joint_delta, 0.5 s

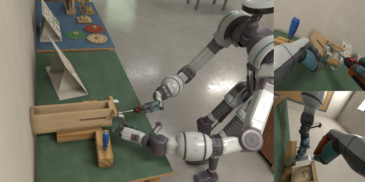R joints 45 12 -45 98 -16 -3 -19, 762 186 965, 96 24 -12, -14 84 52, 35, tips 27 33 153, 30 90 155, 6 87 154. L joints 57 42 -41 72 130 -26 -16, 873 230 887, 19 -90 -39, -97 -11 -21, 2, tips 20 -41 153, 30 -63 154, 6 -64 154. Torso joints 488. Base. Camera 1146 1197 1888, -26 -76 -60, -97 23 13

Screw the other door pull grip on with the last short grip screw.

R497493503505498482498485t504539484i500471492m500489497 L515517466510496506565498t506476492i499516493m500504498 B500500500
